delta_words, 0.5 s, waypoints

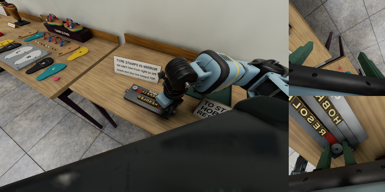R 98 399 202, -1 100 0, 80 1 59, 26. L -363 125 135, 0 100 0, -95 0 -30, 110. Base. Head -17 56. Camera 438, 0 83 56, 100 0 0

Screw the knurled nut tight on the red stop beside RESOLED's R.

R right 0 tipnear 1 cw 49 close 26 L right 0 B500500500 E499500
